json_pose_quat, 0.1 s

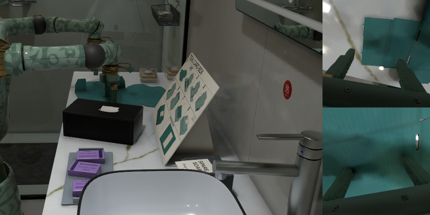R 579 -43 15, 1 0 -100, -7 -100 0, 94. L 588 206 67, -3 -9 -100, -17 -98 9, 79. Base. Camera -16 -1657 658, 43 82 -37, 89 -45 5
{"right": {"position": [0.579, -0.043, 0.015], "rotation": [0.001, 0.999, -0.035, 0.003], "gripper": 0.094}, "left": {"position": [0.588, 0.206, 0.067], "rotation": [0.044, 0.995, -0.087, -0.013], "gripper": 0.079}, "base": [0.000, 0.000, 0.000]}

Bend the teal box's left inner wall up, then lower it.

{"right": {"position": [0.578, -0.044, 0.001], "rotation": [0.006, 0.999, -0.034, -0.001], "gripper": 0.095}, "left": {"position": [0.591, 0.205, 0.046], "rotation": [0.044, 0.995, -0.091, -0.013]}}
